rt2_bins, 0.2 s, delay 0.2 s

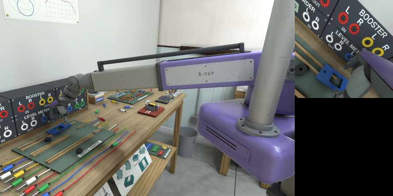R 585 628 55, 0 0 -100, 68 73 0, 34, tips 15 12 122, 15 84 123, 7 36 86, -9 32 78, -18 32 70. Base. Camera -312 568 466, 87 -37 -32, -38 -92 5

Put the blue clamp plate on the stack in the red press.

0 128 128 127 127 128 128 163 128 128 128 128 128 128 128 128 128 128 128 128 128 128 128 128 128 128
